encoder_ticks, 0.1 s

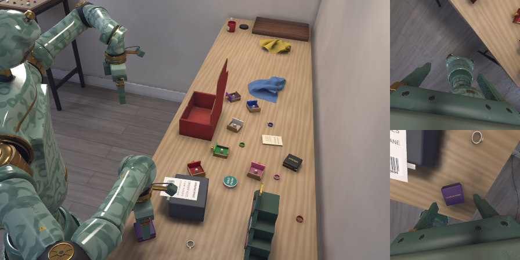R joints 110 68 -110 131 -123 96 -149, 375 -285 66, 0 -1 -100, 4 -100 1, 84. L joints 122 44 -90 123 151 -115 118, 380 158 225, 0 0 -100, 0 -100 0, 110. Torso joints 289. Base. Camera 333 -824 854, 25 73 -64, 96 -29 4
3305,2827,798,3543,652,3145,350,84,3438,2545,1021,3449,3761,739,3395,110,289,0,0,2048

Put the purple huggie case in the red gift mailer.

3292,2824,794,3540,642,3133,358,84,3438,2545,1021,3449,3761,739,3395,110,289,0,0,2048
